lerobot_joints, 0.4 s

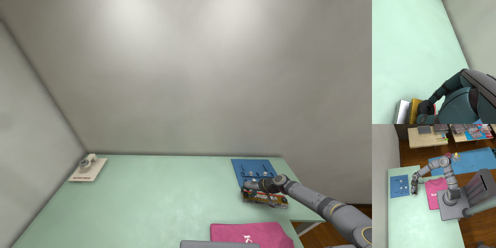R joints 88 63 57 108 -22 37 -84, 405 -157 845, 0 -1 -100, 59 80 -1, 11, tips 14 23 104, 13 56 105, 5 38 58. Torso joints 587. Base. Camera 27 161 1576, 81 3 -58, 3 -100 0
{"j1.pos": 88.2, "j2.pos": 62.9, "j3.pos": 57.0, "j4.pos": 108.4, "j5.pos": -21.5, "j6.pos": 36.8, "j7.pos": -83.7, "grip.pos": 14, "thumb_x.pos": 14.2, "thumb_y.pos": 22.8, "thumb_z.pos": 104.2, "index_x.pos": 13.1, "index_y.pos": 56.0, "index_z.pos": 105.2, "middle_x.pos": 5.2, "middle_y.pos": 37.6, "middle_z.pos": 58.0, "t1.pos": 586.9, "forward.pos": 0.0, "left.pos": 0.0, "turn_left.pos": 0.0}

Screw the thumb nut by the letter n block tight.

{"j1.pos": 88.2, "j2.pos": 62.8, "j3.pos": 57.1, "j4.pos": 108.5, "j5.pos": -21.5, "j6.pos": 36.8, "j7.pos": -83.7, "grip.pos": 23, "thumb_x.pos": 8.1, "thumb_y.pos": 18.7, "thumb_z.pos": 104.3, "index_x.pos": 20.3, "index_y.pos": 60.1, "index_z.pos": 105.3, "middle_x.pos": 5.2, "middle_y.pos": 37.6, "middle_z.pos": 57.3, "t1.pos": 586.9, "forward.pos": -0.1, "left.pos": 0.1, "turn_left.pos": 0.0}
